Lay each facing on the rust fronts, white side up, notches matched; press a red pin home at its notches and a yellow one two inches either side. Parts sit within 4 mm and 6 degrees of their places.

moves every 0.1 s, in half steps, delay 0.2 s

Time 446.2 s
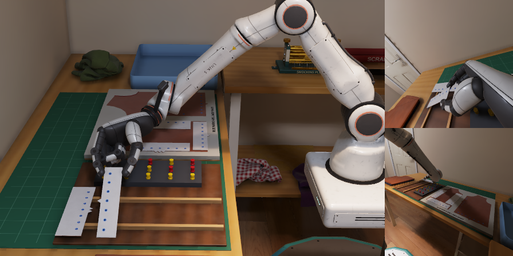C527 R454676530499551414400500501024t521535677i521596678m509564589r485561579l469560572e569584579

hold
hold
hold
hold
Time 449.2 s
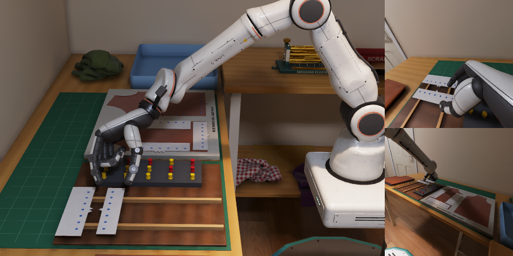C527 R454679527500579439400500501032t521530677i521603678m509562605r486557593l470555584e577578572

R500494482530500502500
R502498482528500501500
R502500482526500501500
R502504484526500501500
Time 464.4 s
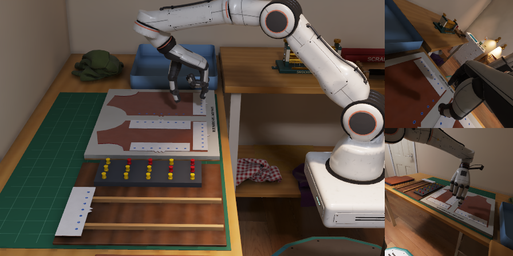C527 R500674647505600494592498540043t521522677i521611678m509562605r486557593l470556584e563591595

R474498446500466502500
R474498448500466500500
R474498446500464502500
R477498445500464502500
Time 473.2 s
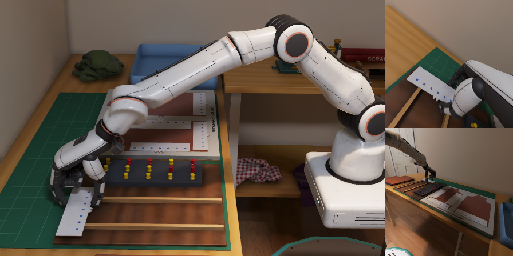C527 R433690518499600501400499500034t521527676i521604678m509561601r486557589l470556581e560594553

R509442521500506500500i501489498m500500496r500501496l500501497
R518442547500516500500m500500496r500501496l500501497
R527452572500526500500
R533464589502530498500m500501496r499501497l500501497
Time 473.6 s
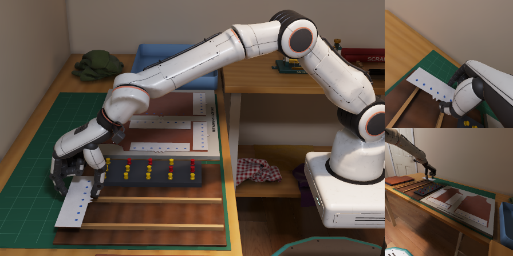C527 R434680521498600501400498504034t522528677i521604678m509561595r486557584l470557576e565589556

R537474597502532498500
R536488599502532498500
R538496603502534496500m500502498r500502499l500501499
R538500601502534496500
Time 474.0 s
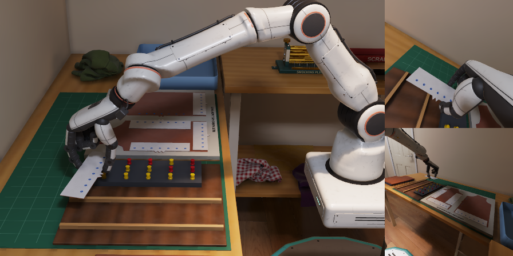C527 R441673540498600501404498527034t522527677i521604678m509562590r486558581l469559573e573581561

R538500601504534498500
R538498601504532498500r500502499
R538500601502532496500
R538500601502532496500
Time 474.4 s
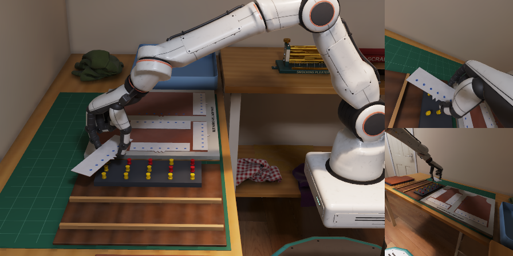C527 R449673562499600502413499550035t522527677i521604678m509564589r486560580l469560572e579577566

R538500599504532498500
R538500601504534498500
R538500601502534496500
R538500601502534496500
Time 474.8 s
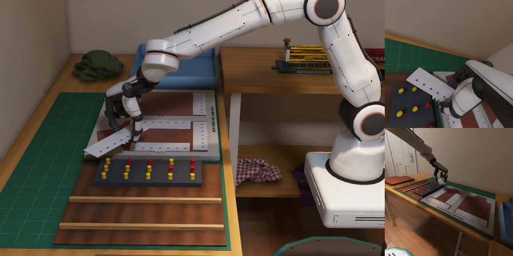C527 R457673584501600503428499569035t522527677i521604678m509564589r486561579l469560572e582575571

R538500601502532498500
R538500601502532498500
R536498601502534496500
R536498599502532496500
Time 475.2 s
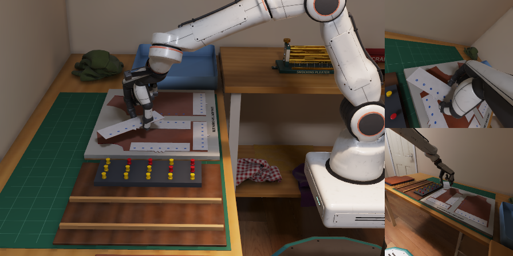C527 R466673605502600502447499585035t522527677i521604678m509564589r486561579l469560572e584574576

R536500599504532498500
R538502601504534498500
R536504599502532496500
R537510597502532496500
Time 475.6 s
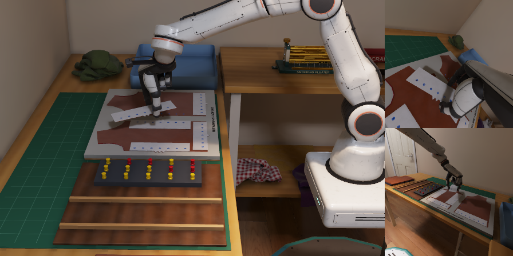C527 R474673627504600502470499595035t522527677i521604678m509564589r486561579l469560572e582575581

R537518595502532498500
R531528578502526498500
R524534563502520498500
R516534536
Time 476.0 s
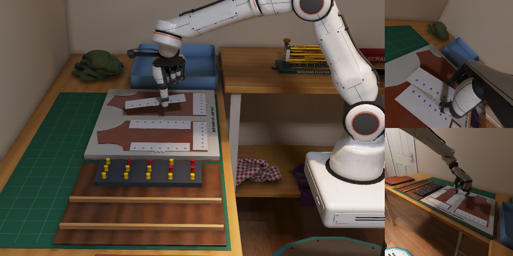C527 R481676648506600501493499600035t522527677i521604678m509564589r486561579l469560572e578578587

R506530513502504500500
R502518500
R500506498
hold
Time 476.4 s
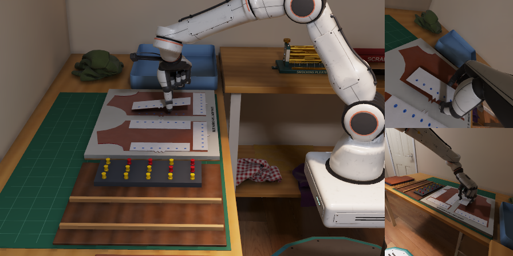C527 R484683655507600501501499600035t522527677i521604678m509564589r486561579l469560572e575580590

hold
R502498500
hold
R502498498
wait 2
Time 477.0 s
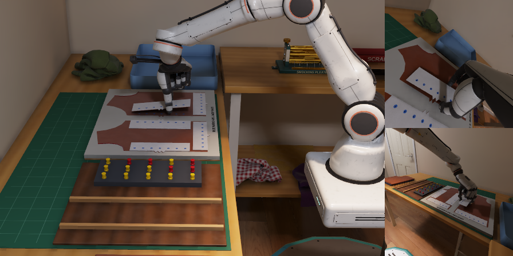C527 R484684654507600501500499600035t522527677i521604678m509564589r486561579l469560572e575580589

hold
R502506500500498498500
R502514500
R500516498
R502512498498500500500
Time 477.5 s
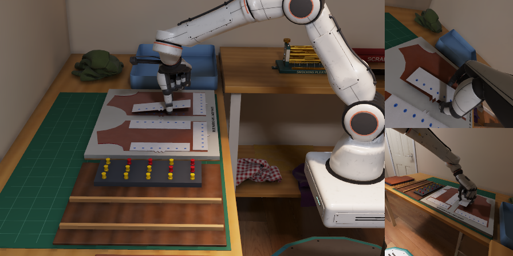C527 R484685654508600502500498600035t522527677i521604678m509564589r486561579l469560572e575581590

R502506500
hold
hold
hold
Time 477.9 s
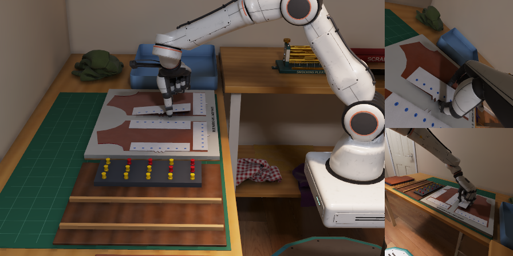C527 R484687654508600501500499600035t522527677i521604678m509564589r486561579l469560572e574582590

Rt500505499i501495499
Rt501500500i500499500
Rt500499500i500501500
Rt500499500i500502500
Rt500498500i500502500
Rt500497500i500503500
Rt500496500i500504500m500498506r500497504l501498504
Rt500498500m500497510r500496505l500498504
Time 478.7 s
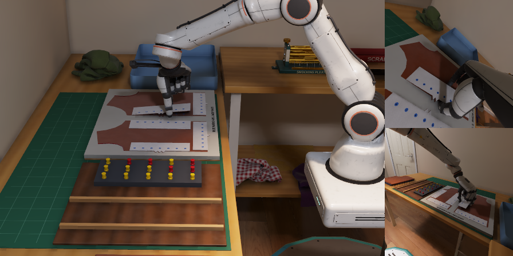C527 R484687654508600501500499600039t522525677i521606678m509564589r486561579l469560572e574582590

Rm500498512r500497509l501497508
Rm500500509r500499506l500499505
R502492498m500500506l501500505
R502482498m500500504r500500503l501500502
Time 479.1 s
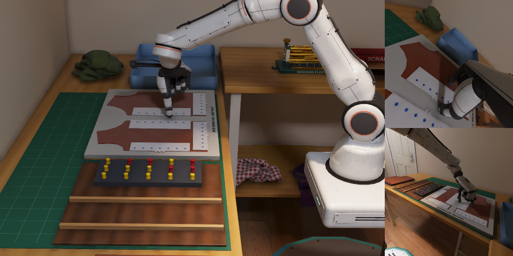C527 R484687654508600501500499600042t522522677i521610678m509561600r486557587l469556579e574582590

R502474500r500500503l501500502
R502472500r500500503l500500502
R502480500r500500503l500500502
Rl500499502
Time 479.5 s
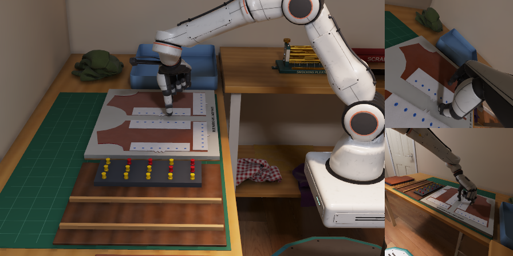C527 R484683654508600501500499600042t522522677i521610678m509561605r486557591l470556582e576580589

hold
hold
hold
R503488490500498500500t499507500i500494500l501500500
R505480478500496500500t499512500i500488500
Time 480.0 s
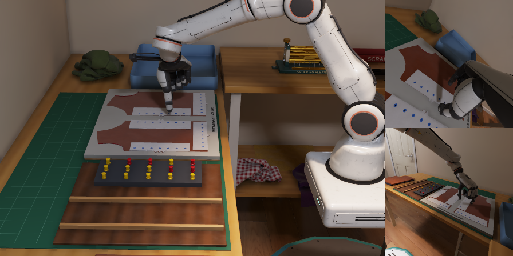C527 R484682654508600501500499600042t522522677i521610678m509562605r486557594l469556584e576580589

R508480467502488498500t500513500i500488500
R511484459502478496500t500512500i500487500
R512488449500472496500t500511500i500487500
R513488443500468496500t500511500i500492500
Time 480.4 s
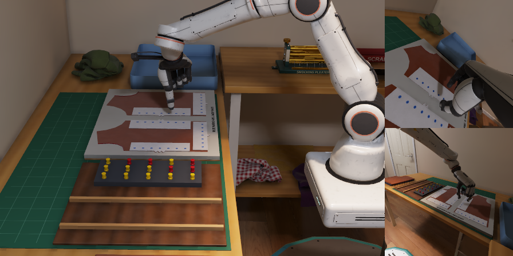C527 R486678648509600503490498599022t521536677i521597678m509561605r486557594l470556584e580577586

R515490439501466494500t500504500i500493500
R515492439501466494500t500504500
R515496439500466496500t500505498i501492498m500500499r500500499l500500499
R516496437500464496500t500502500i500499500m500500501r499500500l500500501
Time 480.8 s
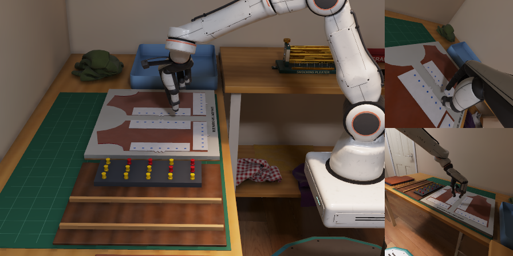C527 R488677635512599507466498594008t521545677i522587679m509561605r486557594l470556584e589572581

R518496436502466496500i500501500l500500501
R516498437502466496500m500500501r500500501l500500501
R516500437500466496500
R515500439500466496500
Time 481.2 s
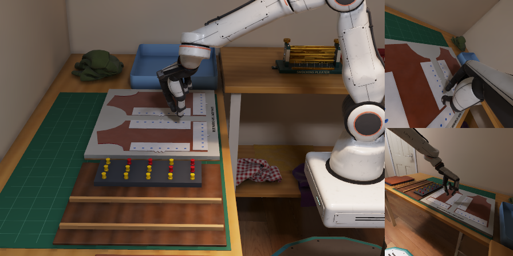C527 R492676622513598513441497581006t521547677i522585678m509562606r486557594l470556585e599568577

R515498439502466496500
R516498437502466496500
R516498437502466496500
R517500440502466498500
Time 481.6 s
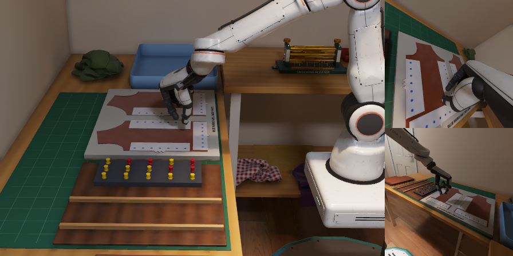C527 R495676608512597519422498562006t521546677i522585678m509562606r486557594l470556585e608566574

R518500438502466498500
R515498439502466498500
R515498439502466498500
R515500439502466498500
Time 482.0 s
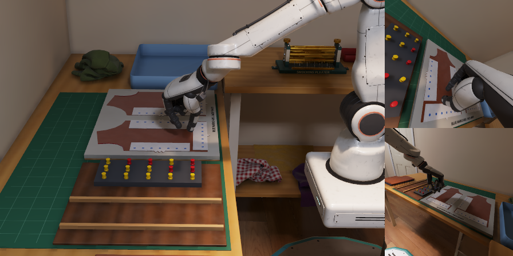C527 R498676595508597525408497540006t521546677i522585678m509562606r486557594l470556585e616565573

R515502439502466498500
R518504438502466498500
R518504438504466500500
R517506440502470500500
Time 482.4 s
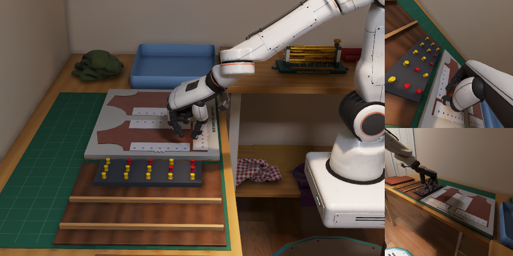C527 R501677581502595530401497514006t521546677i522585678m509562606r486557594l470556585e623565573

R515510439500482500500
R513516441
R509522461
R504526484
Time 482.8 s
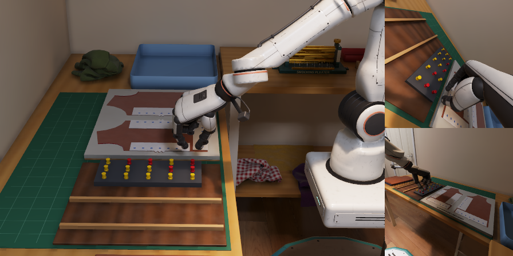C527 R504679568496595532400497499006t521546677i522585678m509562606r486557594l470556585e626565574

R500518496
R500504500
hold
hold
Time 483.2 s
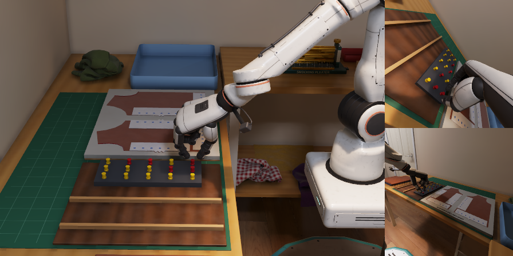C527 R504683565497595532400497499006t521546677i522585678m509562606r486557594l470556585e623565574

hold
hold
R500500502
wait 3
R500506502
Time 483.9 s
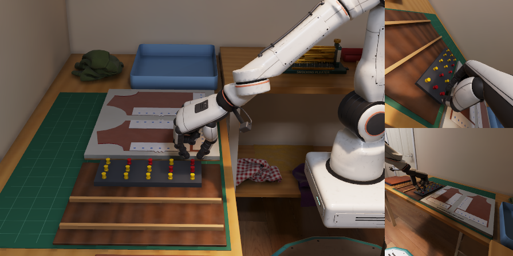C527 R504683565497595531400497499006t521546677i522585678m509562606r486557594l470556585e623565574

R500512502500500498500
R500514502
R500512502
R502508500
R502502500
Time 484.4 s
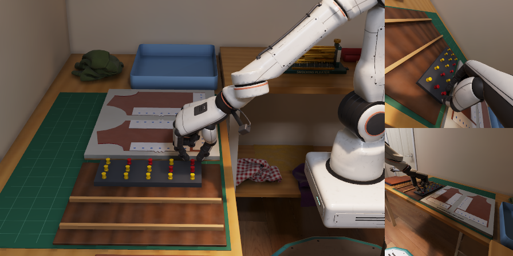C527 R504685566498595531400498499006t521546677i522585678m509562606r486557594l470556585e621565573

hold
hold
Rt500505500i500497500
Rt500507500i500495500
hold
